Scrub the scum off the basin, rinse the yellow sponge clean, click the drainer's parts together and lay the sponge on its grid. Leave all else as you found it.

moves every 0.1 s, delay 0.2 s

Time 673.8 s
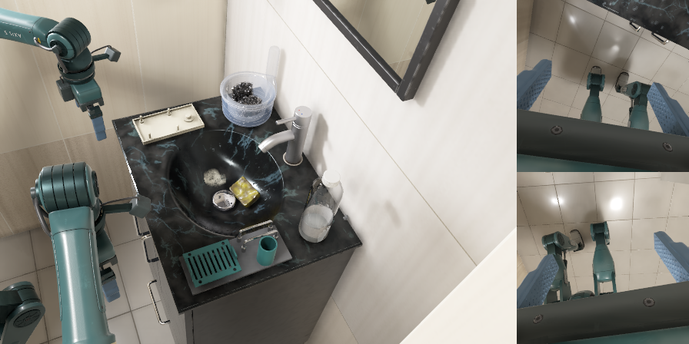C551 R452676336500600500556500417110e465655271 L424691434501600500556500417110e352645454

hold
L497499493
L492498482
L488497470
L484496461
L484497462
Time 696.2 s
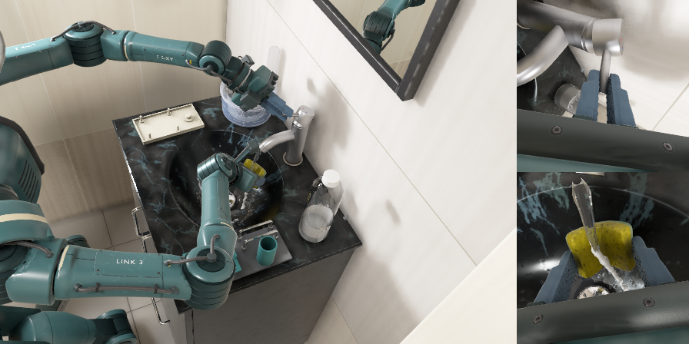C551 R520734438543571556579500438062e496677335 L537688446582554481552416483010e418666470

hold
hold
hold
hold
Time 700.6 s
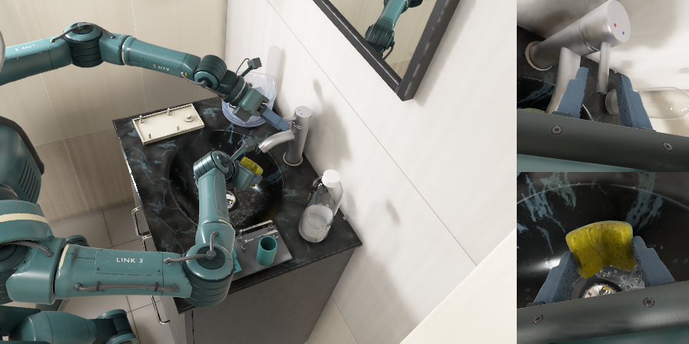C551 R518734439543571556579500438062e496677336 L534695445583553482525437427034e416668472

R499500500499501501500 L456477501502502504500
R497502498496505504500 L452481495504504509500
R493504497494509508500 L450487490505506514500
R491505496492510511500 L450491486506507516500
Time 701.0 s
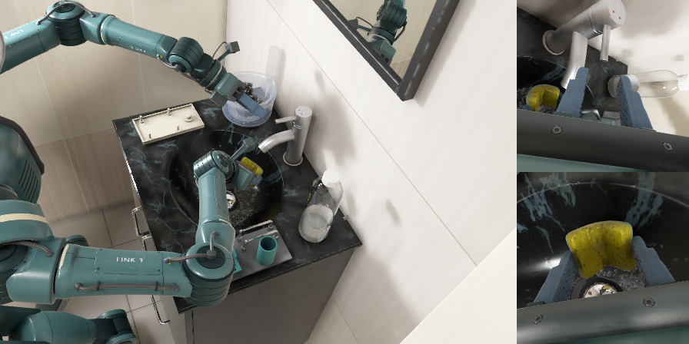C551 R518735439543572554578501437062e496677337 L518687447580557482526440425034e405662483

R491506495491511512500 L451492485506508516500e485476506
R491505495491511511500 L451492485507508517500e487475503
R490506494492511511500 L451491486507508517500
R490505494492511511500 L451491486507508517500
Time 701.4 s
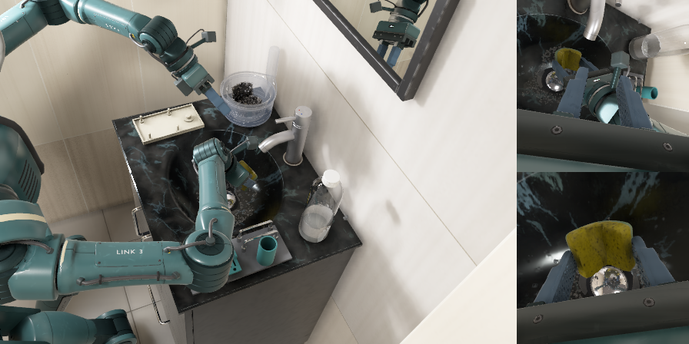C551 R514737437537584539566505425062e495676342 L496683442564574482530454416034e397653489

R490505495491511512500 L451491485506508517500
R490505495491511512500 L450491486506508517500
R490505495491511511500 L450491487507508517500
R489505495492511511500 L450490486507507517500
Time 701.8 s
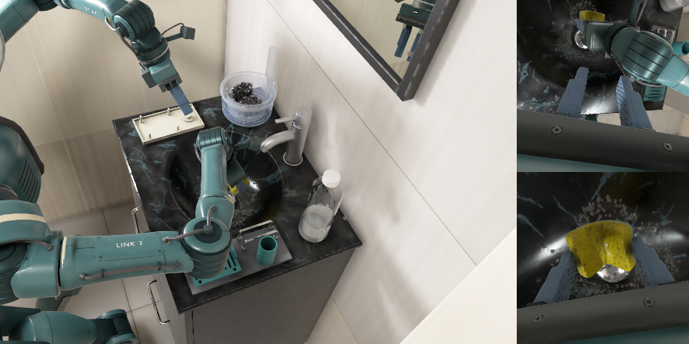C551 R509739435526594523552507415062e494676348 L475679437543589485529471409034e392644489

R489505495492512511500 L450489486507507517500e496480494
R489506495491511511500 L450490486507508517500e497480493
R489508496492510511500 L452490487506508517500e499483493
R492515497494509509500 L459491489505506515500e500487494
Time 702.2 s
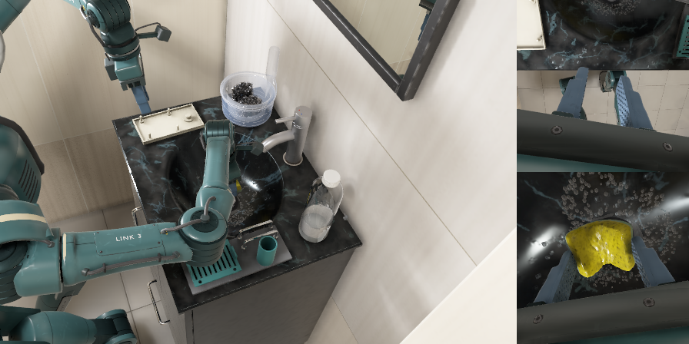C551 R504742433512599509535504406062e492677354 L453675433520598493524488404034e389636488

R494521498495506506500 L468493491504505511500e501490494
R497523499 L482496495502503507500
R499520499 L494498499501501503500
R500512500500500500500
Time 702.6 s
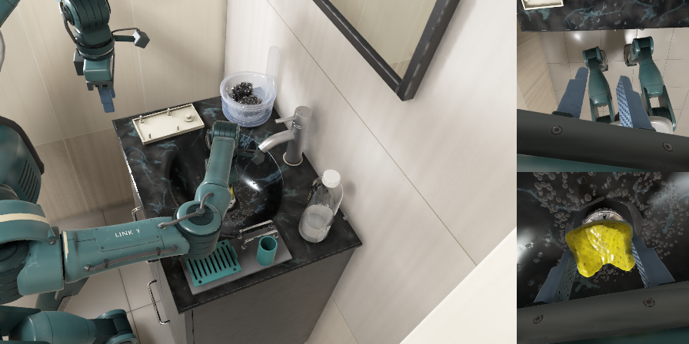C551 R501749432500600500524500403062e489680360 L437672429502600500516500401034e388631486

hold
hold
hold
hold
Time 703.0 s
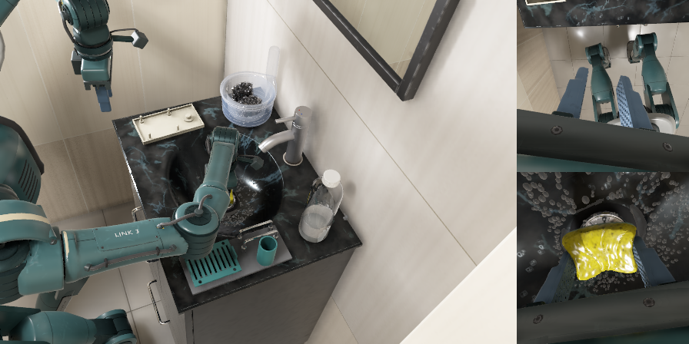C551 R501753432500600500524500403063e488683361 L436671429500600500516500401034e389630485

hold
R501501499
hold
hold
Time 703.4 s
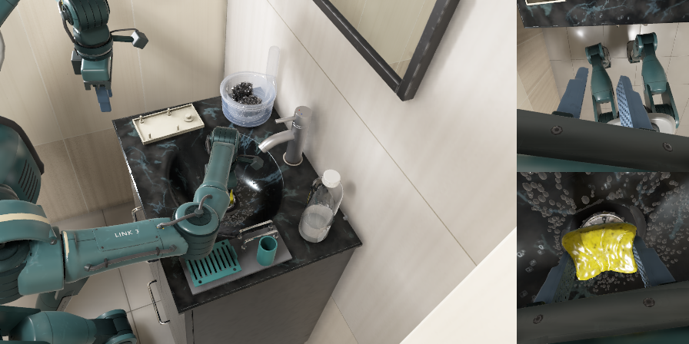C551 R501753432500600500524500403063e488683361 L437671429500600500516500401034e389630485

hold
R500500500500500500529
hold
hold
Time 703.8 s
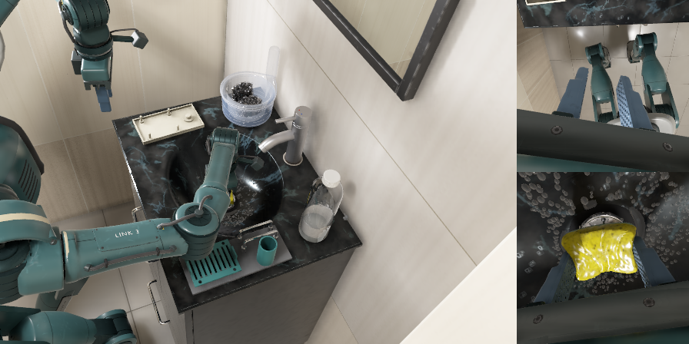C551 R501753432500600500524500403063e488683360 L437671429500600500516500401034e389630485

hold
hold
hold
R500499500
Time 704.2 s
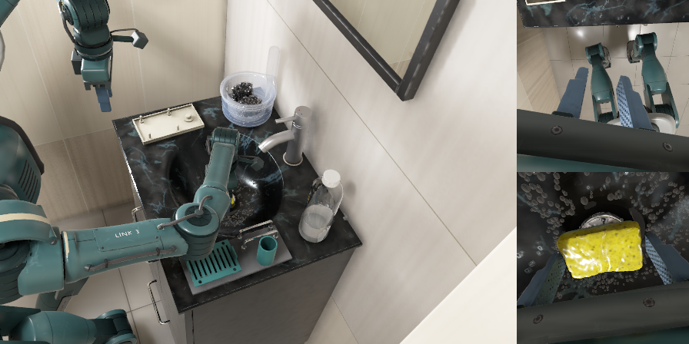C551 R501753432500600500524500403092e488683360 L437671429500600500516500401034e389630485

R500488500
R500475500
R500461499500502500500
R501453498500504500500
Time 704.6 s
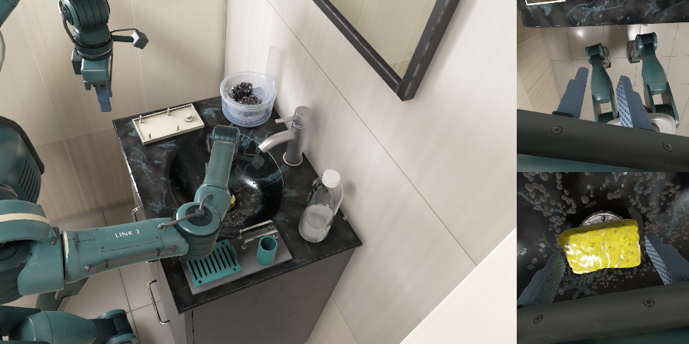C551 R501750432500600500524500403092e489682360 L437671429500600500516500401034e389630485

R503452493500508500500
R503455488500513500500
R503460485499517500500
R504464484499518500500
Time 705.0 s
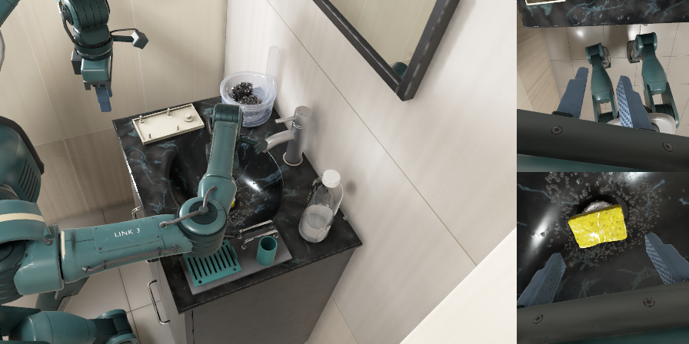C551 R501730430500600500515500401092e492673357 L437671429500600500516500401034e389630485

R504470483500518500500
R504475480500518500460
R504482477499518501460
R505487476499518501460
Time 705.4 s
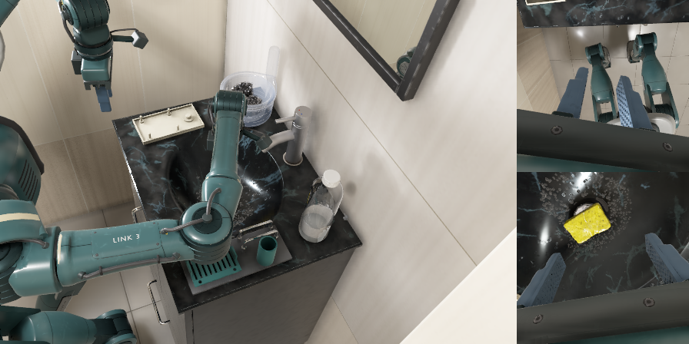C551 R502715422501600500488501401092e494666349 L437671429500600500516500401034e389630485

R506492474500518500460
R506495472500518500460
R506498471500517500460
R505500470499517500463
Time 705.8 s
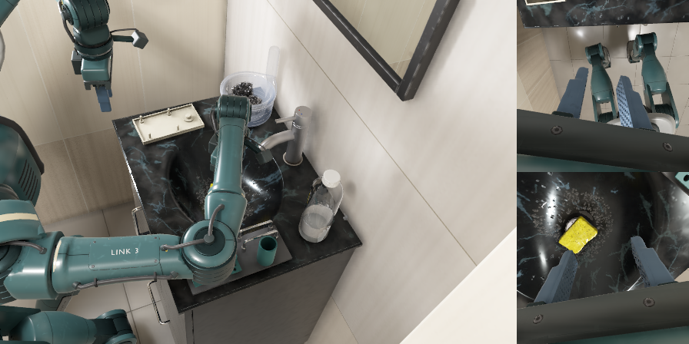C551 R504710411500600500462500408058e496663339 L437671429500600500516500401034e389630485

R505501470499518500500
R506500470500518500500
R506500470500518500500e499498471
R506500470500518500500e497496472
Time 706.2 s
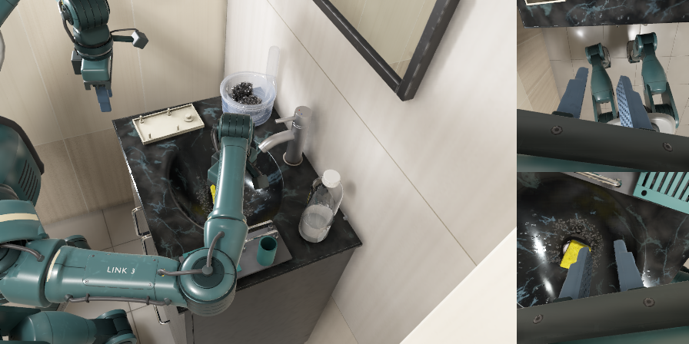C551 R506710398500600500438500421022e497663326 L437671429500600500516500401034e389630485

R506500471500518500500
R506500470499518500500
R506501470499518500500
R505506472500517500500
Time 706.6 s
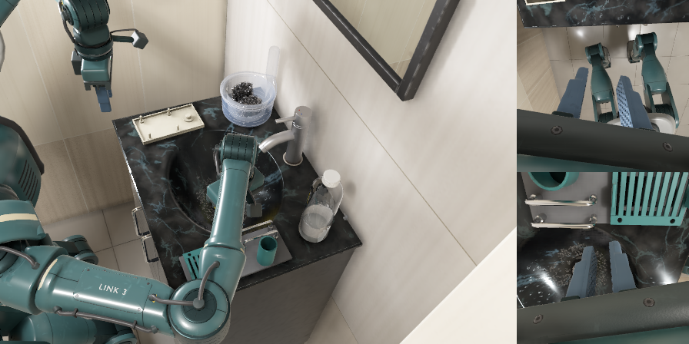C551 R507710385500600500419501441016e495663313 L437672429500600500516500401034e389630485

R503515481500511501500
R502521490500505501500
R501515497
hold
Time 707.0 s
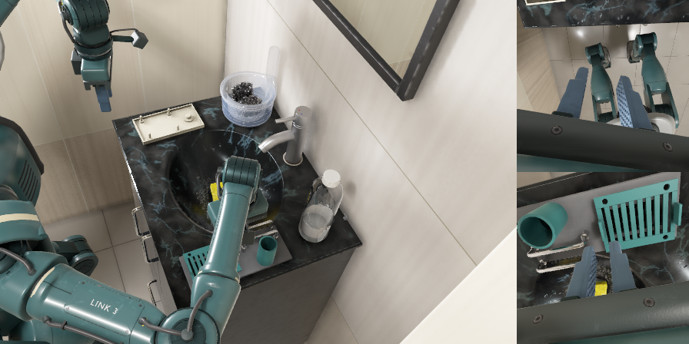C551 R509715375500600500409500459016e492664303 L437671429500600500516500401034e389630485

hold
R500500500
hold
R500504500
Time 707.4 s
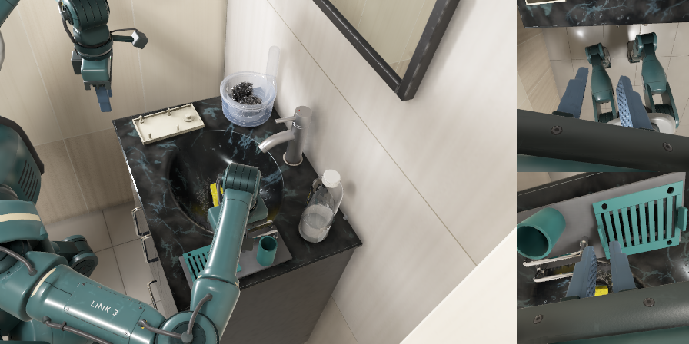C551 R509717374500600500409500459016e492665302 L437671429500600500516500401034e389630485

R501512500
R501518500
R501519500
R500518500
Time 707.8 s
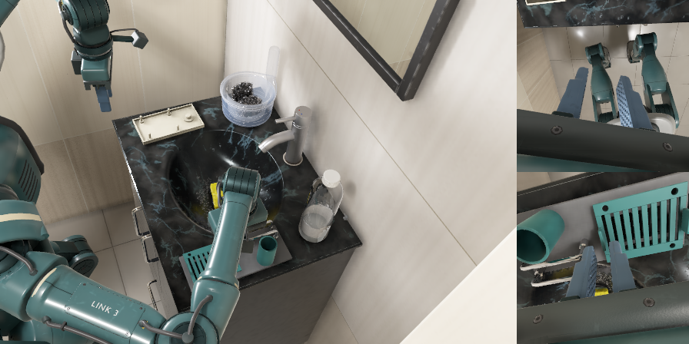C551 R509720374500600500409500459016e492666302 L437671429500600500516500401034e389630485

R500516500
R500511500
R500505500
hold
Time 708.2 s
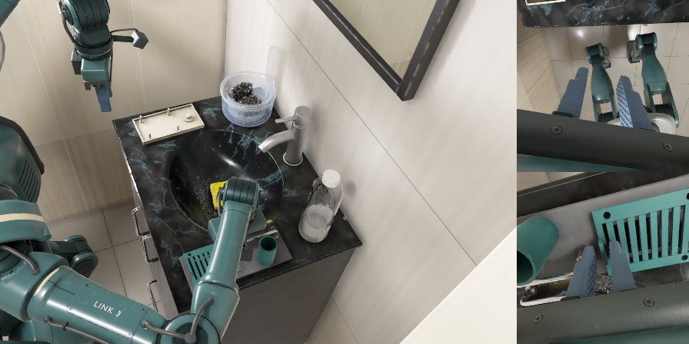C551 R509728374500600500409500459016e492669302 L437671429500600500516500401034e389630485

hold
R500500499500501500483
hold
R500500500
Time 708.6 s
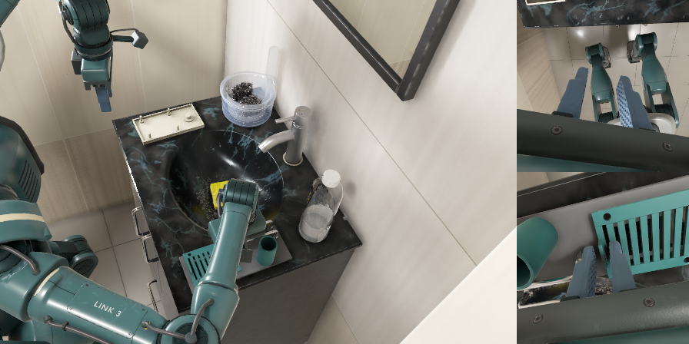C551 R509728374500600500409500459015e492669302 L437671429500600500516500401034e389630485

hold
R500499500
R500490500
R500479500
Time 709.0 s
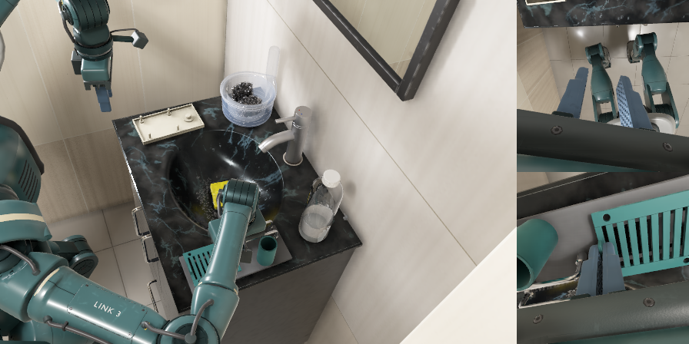C551 R509728374500600500408500460003e492669302 L437671429500600500516500401034e389630485

R500468501
R500462503
R498465514499501500500
R496474527499504500500e507488528
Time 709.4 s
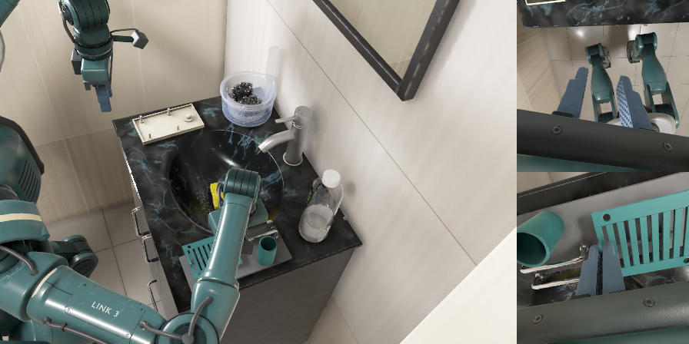C551 R509718374500600500408500460003e492667302 L437671429500600500516500401034e389630485

R494486539500505500500e508489536
R493495544500506500500e507495542
R492500546500506500500
R492501544501506499500
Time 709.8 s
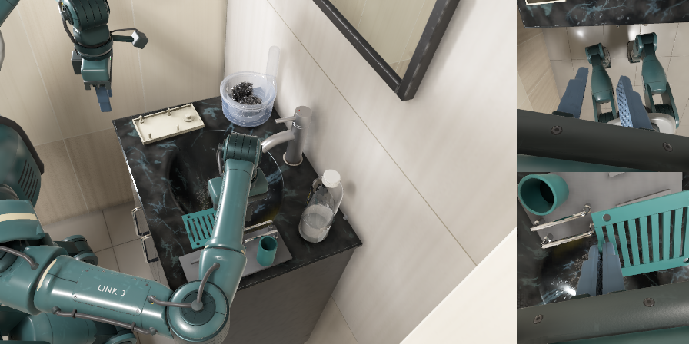C551 R508709387499600500406499465003e495662312 L437671429500600500516500401034e389630485

R494500536501504499500
R495500526500503500500
R498500514500502500500
hold
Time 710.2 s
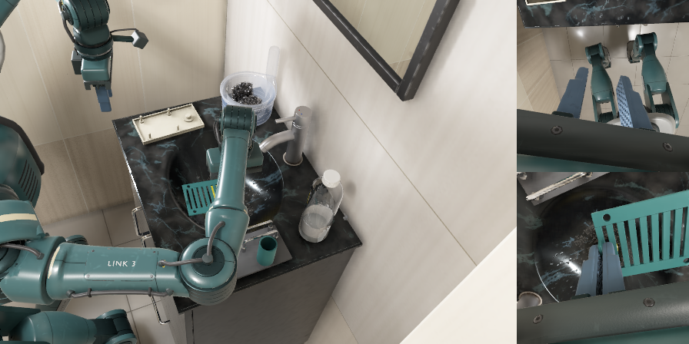C551 R506708405500600500404500473003e497662330 L437671429500600500516500401034e389630485

R500500500
hold
hold
B499500507
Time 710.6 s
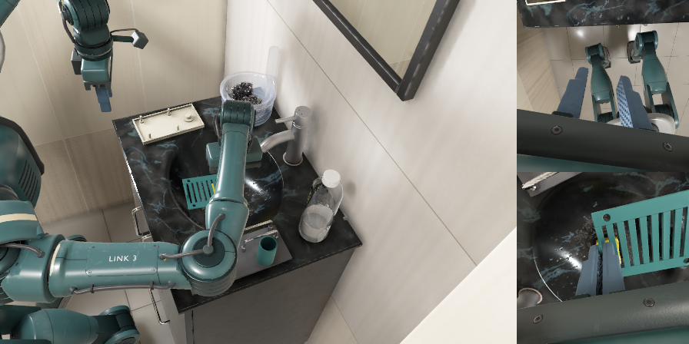C551 R506709407500600500403500474003e497662334 L437671429500600500516500401034e389630485

B499500521
B500500538
B501500552
B500500561
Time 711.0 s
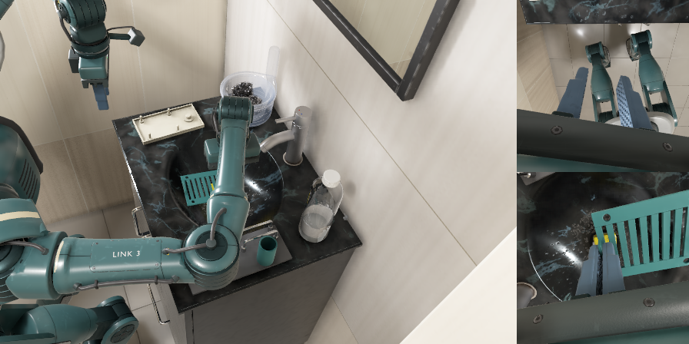C551 R504709412500600500405500470003e498662337 L434671431500600501520501402034e385630485

B500500567
L499500499 B500500569
B500500566
B500500559
